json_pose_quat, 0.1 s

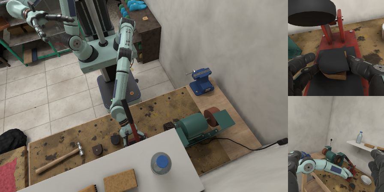R 337 -202 571, 76 65 -7, 65 -75 13, 152, tips 0 -92 177, 15 90 178, -15 90 178. L 959 -21 61, 83 16 -54, 8 -98 -17, 64, tips 0 34 179, 15 -56 178, -15 -49 182. Camera 1141 -20 1081, -45 15 -88, 36 93 -3
{"right": {"position": [0.337, -0.202, 0.571], "rotation": [0.193, -0.668, -0.297, -0.654], "gripper": 0.152, "thumb": [0.000, -0.092, 0.177], "index": [0.015, 0.090, 0.178], "middle": [-0.015, 0.090, 0.178]}, "left": {"position": [0.959, -0.021, 0.061], "rotation": [0.094, -0.877, 0.004, -0.472], "gripper": 0.064, "thumb": [0.000, 0.034, 0.179], "index": [0.015, -0.056, 0.178], "middle": [-0.015, -0.049, 0.182]}}

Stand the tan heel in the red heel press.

{"left": {"position": [0.959, -0.021, 0.062], "rotation": [0.094, -0.876, 0.004, -0.473], "gripper": 0.067, "thumb": [0.000, 0.036, 0.179], "index": [0.015, -0.060, 0.178], "middle": [-0.015, -0.051, 0.182]}}
